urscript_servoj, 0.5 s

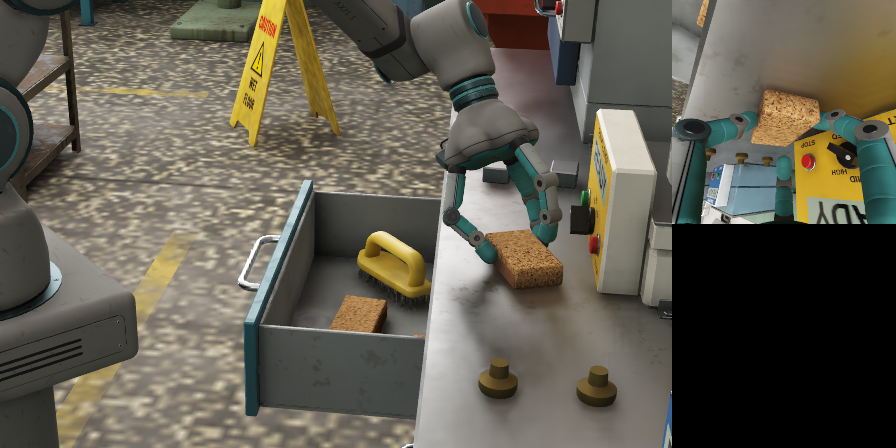R joints -3 31 30 69 -41 63 62, 653 -183 858, -5 -59 -80, 83 -48 30, 73, tips 0 -47 179, 40 25 179, -38 22 178. Camera -320 -1046 1444, 56 72 -41, 79 -61 1
servoj([-0.0547, 0.5362, 0.5286, 1.2087, -0.7236, 1.1016, 1.0806])
rq_move(155)
set_thumb([0.000, -0.047, 0.179])
set_index([0.040, 0.025, 0.179])
set_middle([-0.038, 0.022, 0.178])

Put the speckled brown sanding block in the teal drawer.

servoj([-0.0589, 0.5007, 0.5216, 1.2260, -0.7136, 1.1230, 1.0645])
rq_move(189)
set_thumb([0.000, -0.035, 0.176])
set_index([0.028, 0.015, 0.175])
set_middle([-0.028, 0.016, 0.175])
